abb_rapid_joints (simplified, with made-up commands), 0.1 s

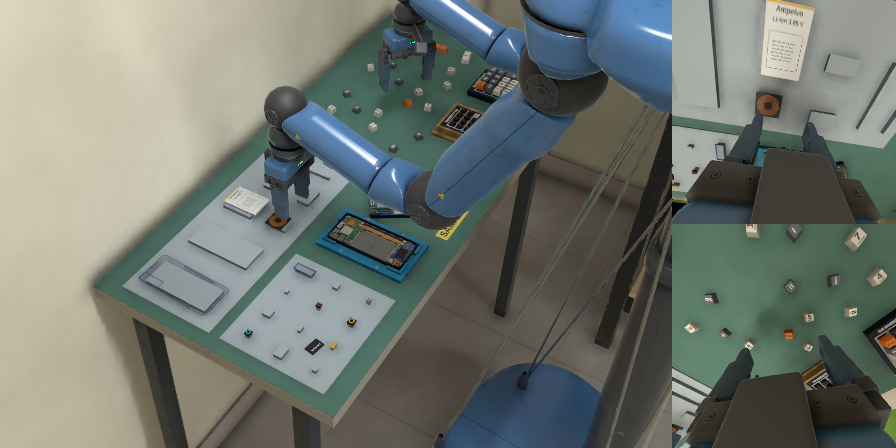R joints 2 26 78 0 -104 28, 590 -235 967, 0 0 -100, -50 -87 0, 94. L joints -2 21 81 0 -103 6, 562 199 943, -1 0 -100, 7 -100 0, 57. Torso joints 794. Base. Camera -253 1144 2128, 42 -57 -71, -80 -60 0
T_ROB_R: MoveAbsJ [2.2,26.2,77.9,0.1,-104.3,27.9], v10, fine, tool0;
T_ROB_R: g_MoveTo 94.0;
T_ROB_L: MoveAbsJ [-2.0,21.3,81.3,0.1,-103.3,6.3], v10, fine, tool0;
T_ROB_L: g_MoveTo 57.2;
Set_torso [793.9];
Set_base [0.0,0.0,0.0];

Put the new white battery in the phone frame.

T_ROB_R: MoveAbsJ [2.2,26.2,77.8,0.1,-104.2,27.9], v10, fine, tool0;
T_ROB_L: MoveAbsJ [-0.7,29.5,68.3,-0.2,-98.1,4.9], v600, fine, tool0;
T_ROB_L: g_MoveTo 64.0;
Set_base [-0.2,0.0,0.0];
